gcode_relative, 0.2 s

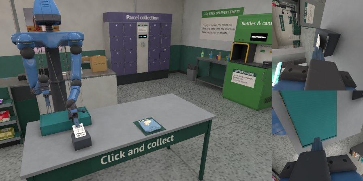R 425 -124 197, 31 0 -95, 95 0 31, 0. L 756 53 120, 89 3 -45, -45 -2 -89, 0. Base. Camera 2018 -93 830, -84 43 -34, 46 89 -1

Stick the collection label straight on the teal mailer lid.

T2 G91 G1 X-6.4 Y0.0 Z13.1 A-0.1 B-0.8 C-0.3 S2.1
